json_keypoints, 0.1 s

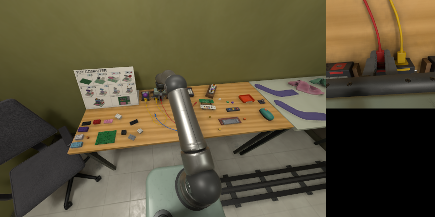R 704 89 24, 1 0 -100, -2 100 0, 14. Base. Head -6 50. Camera 9 142 729, 64 -7 -77, -11 -99 0
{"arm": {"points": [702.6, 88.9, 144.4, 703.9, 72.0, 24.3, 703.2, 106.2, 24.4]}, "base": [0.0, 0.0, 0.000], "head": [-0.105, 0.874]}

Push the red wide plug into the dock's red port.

{"arm": {"points": [706.8, 89.0, 143.3, 710.0, 79.0, 23.3, 709.6, 99.0, 23.3]}, "base": [0.0, 0.1, 0.000]}
